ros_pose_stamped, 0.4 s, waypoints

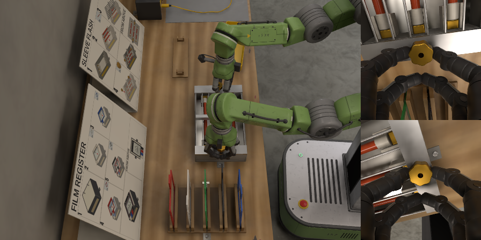R 537 -2 78, 0 0 -100, -21 -98 0, 22, tips 18 -19 147, 18 19 147, -18 6 142, -18 -6 142. L 535 260 76, 0 0 -100, -100 8 0, 22, tips 19 19 146, 18 -19 146, -18 -5 142, -18 7 142. Base. Camera 540 963 1349, 9 -54 -84, -99 -9 -4
right_pose: {position: {x: 0.5370, y: -0.0022, z: 0.0775}, orientation: {x: 0.994, y: -0.107, z: 0.000, w: 0.000}}
right_gripper: {position: 0.0219}
right_thumb: {thumb_x: 0.0180, thumb_y: -0.0192, thumb_z: 0.1466}
right_index: {index_x: 0.0184, index_y: 0.0187, index_z: 0.1469}
right_middle: {middle_x: -0.0184, middle_y: 0.0062, middle_z: 0.1422}
right_ring: {ring_x: -0.0184, ring_y: -0.0056, ring_z: 0.1421}
left_pose: {position: {x: 0.5350, y: 0.2599, z: 0.0759}, orientation: {x: 0.679, y: -0.735, z: -0.001, w: 0.002}}
left_gripper: {position: 0.0216}
left_thumb: {thumb_x: 0.0187, thumb_y: 0.0187, thumb_z: 0.1461}
left_index: {index_x: 0.0184, index_y: -0.0190, index_z: 0.1465}
left_middle: {middle_x: -0.0184, middle_y: -0.0051, middle_z: 0.1417}
left_ring: {ring_x: -0.0184, ring_y: 0.0069, ring_z: 0.1422}
base: {forward: 0.0000, left: 0.0000, turn_left: 0.000}

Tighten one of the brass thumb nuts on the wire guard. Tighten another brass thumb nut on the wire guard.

right_pose: {position: {x: 0.5472, y: 0.0102, z: 0.0778}, orientation: {x: 0.839, y: -0.545, z: -0.001, w: 0.002}}
right_gripper: {position: 0.0073}
right_thumb: {thumb_x: 0.0181, thumb_y: -0.0051, thumb_z: 0.1416}
right_index: {index_x: 0.0184, index_y: -0.0033, index_z: 0.1380}
right_middle: {middle_x: -0.0184, middle_y: -0.0011, middle_z: 0.1392}
right_ring: {ring_x: -0.0184, ring_y: 0.0019, ring_z: 0.1386}
left_pose: {position: {x: 0.5482, y: 0.2514, z: 0.0762}, orientation: {x: 0.274, y: -0.962, z: 0.002, w: 0.000}}
left_gripper: {position: 0.0066}
left_thumb: {thumb_x: 0.0186, thumb_y: 0.0063, thumb_z: 0.1415}
left_index: {index_x: 0.0184, index_y: 0.0018, index_z: 0.1382}
left_middle: {middle_x: -0.0184, middle_y: 0.0012, middle_z: 0.1390}
left_ring: {ring_x: -0.0184, ring_y: 0.0003, ring_z: 0.1393}
